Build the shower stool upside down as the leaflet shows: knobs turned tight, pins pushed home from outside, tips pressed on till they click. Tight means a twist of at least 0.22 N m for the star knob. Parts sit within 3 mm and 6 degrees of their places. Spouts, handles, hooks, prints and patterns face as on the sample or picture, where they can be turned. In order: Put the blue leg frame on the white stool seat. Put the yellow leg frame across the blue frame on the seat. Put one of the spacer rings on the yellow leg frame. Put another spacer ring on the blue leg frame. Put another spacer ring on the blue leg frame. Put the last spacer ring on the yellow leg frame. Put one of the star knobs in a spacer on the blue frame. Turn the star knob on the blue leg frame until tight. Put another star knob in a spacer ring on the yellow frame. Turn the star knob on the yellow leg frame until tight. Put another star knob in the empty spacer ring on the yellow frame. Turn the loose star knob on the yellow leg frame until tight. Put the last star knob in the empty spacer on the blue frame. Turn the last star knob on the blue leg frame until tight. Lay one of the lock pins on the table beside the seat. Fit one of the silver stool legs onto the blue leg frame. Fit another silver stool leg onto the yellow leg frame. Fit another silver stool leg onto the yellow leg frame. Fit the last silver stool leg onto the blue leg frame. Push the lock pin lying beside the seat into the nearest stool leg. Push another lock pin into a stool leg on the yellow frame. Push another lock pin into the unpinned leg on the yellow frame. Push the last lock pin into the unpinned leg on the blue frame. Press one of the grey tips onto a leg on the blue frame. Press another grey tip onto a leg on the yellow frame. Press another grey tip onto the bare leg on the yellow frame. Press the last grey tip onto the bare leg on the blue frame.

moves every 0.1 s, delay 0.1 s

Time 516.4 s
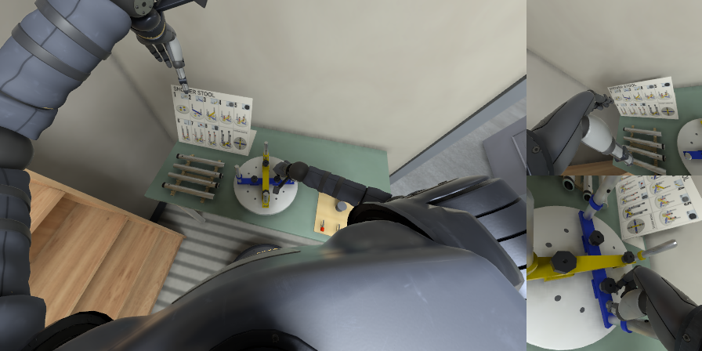C562 R520688345523597503436513576005t515538624i514571626m506544574r491541566l479539560e590616284 L443571361500600500535500406096t515512623i521394624m504394625r487393622l472396602e396552287 E480562

Rt500503500i501498500
Rt500503500
Rt500504500
R500501500t500505498i501490498
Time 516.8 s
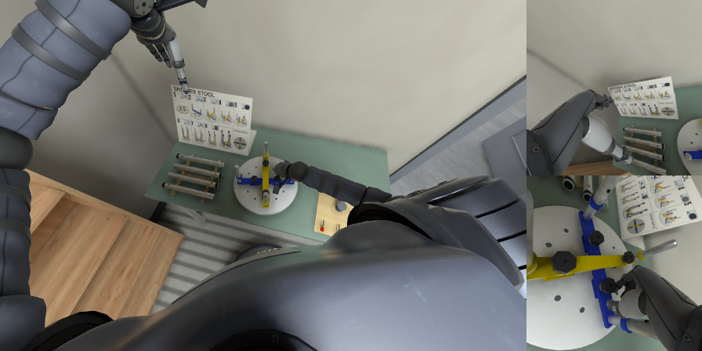C562 R520688345523597503436513576001t515541624i515572626m506544574r491541566l479539560e590616284 L443571361500600500535500406096t515512623i521394624m504394625r487393622l472396602e396552287 E480562

Rt502523489i504471490m500500498r499500498l500500498
Rt506539474i509454476m500500497r499500497
Rt509543463i512449464m500500497l501500497
R500501497500500500500t508537468m500500497r500500497
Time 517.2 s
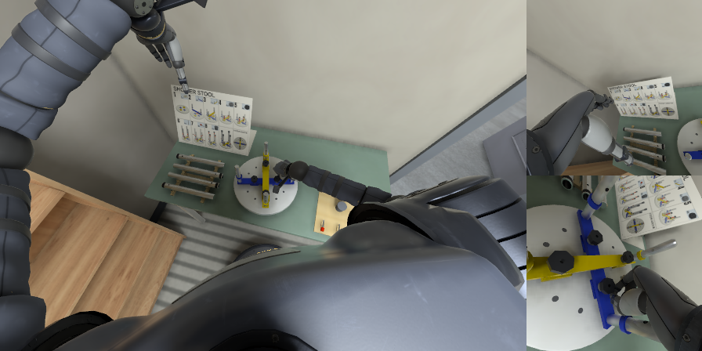C562 R520688346523597503436513576000t516557617i516562624m506544571r490540563l479540558e590616284 L443571361500600500535500406096t515512623i521394624m504394625r487393622l472396602e396552286 E480562

R500501498t507534470m500500497r500500497l501501498
R499501499t499485508i500500502m500499504r500500503l500499503
Ri500501502
Ri500499501r500500504
